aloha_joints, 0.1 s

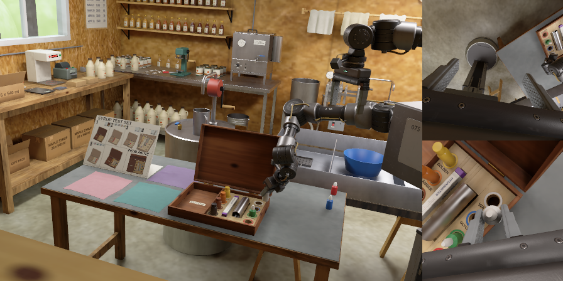R joints 78 61 -119 108 -77 -46 43, 386 -567 103, 13 -56 -82, -98 -22 0, 29. L joints 159 -17 -138 70 -17 83 -153, 452 -70 653, 0 0 -100, 0 -100 0, 110. Torso joints 859. Base. Camera 1311 874 924, -38 -87 -32, -92 38 6
[2.781, -0.296, -2.409, 1.224, -0.300, 1.455, -2.662, 1.00, 1.359, 1.070, -2.077, 1.891, -1.351, -0.798, 0.759, 0.26, 0.859, 0.000, 0.000, 0.000]

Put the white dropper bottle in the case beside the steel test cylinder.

[2.781, -0.296, -2.410, 1.223, -0.300, 1.456, -2.663, 1.00, 1.357, 1.073, -2.076, 1.887, -1.344, -0.800, 0.748, 0.24, 0.859, 0.000, 0.000, 0.000]
